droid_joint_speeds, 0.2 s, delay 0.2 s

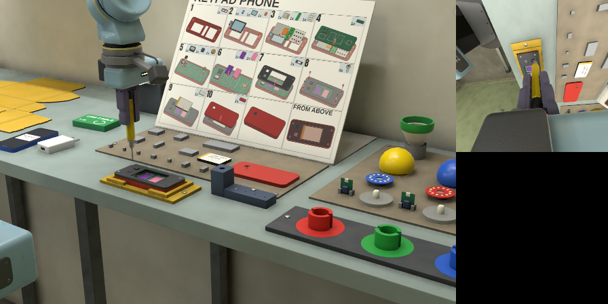R joints 23 20 16 129 -20 38 -101, 426 -60 105, -1 0 -100, 100 4 -1, 12. Torso joints 525. Base. Camera -332 -830 421, 76 56 -34, 59 -81 -2

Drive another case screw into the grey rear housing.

[0.23, 0.05, 0.26, -0.01, -0.21, 0.04, -0.98, 1.00, 0.000, 0.000, 0.000, 0.00]
